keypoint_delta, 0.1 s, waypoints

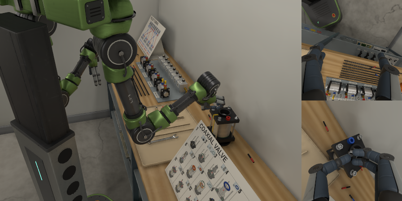R 334 720 1032, 63 68 36, 77 -59 -25, 2, tips 0 -10 129, 12 10 131, -12 6 129. L -340 740 1368, 0 100 0, -46 0 89, 126, tips 0 75 145, 12 -74 147, -12 -74 147. Base. Camera 1780, 0 55 83, 100 -1 0

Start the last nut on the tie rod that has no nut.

R542486491480520482472535473t500504498i500495497m500500500 L499500499499499500503499502 B500500500
